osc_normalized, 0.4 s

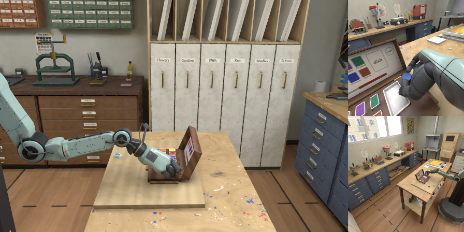R 131 -708 65, 43 -50 -75, -76 -65 0, 14, tips 22 33 129, 23 78 131, 8 53 80, -13 50 71. Base. Camera -943 -662 713, 94 -4 -35, -4 -100 1

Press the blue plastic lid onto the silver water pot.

[0.004, 0.002, -0.044, 0.000, 0.000, 0.000, 0.81, 0.000, 0.000, 0.000, 0.000, 0.000, 0.000, 0.000, 0.000, 0.000, 0.000, 0.000, 0.000, 0.000, 0.000, 0.000]
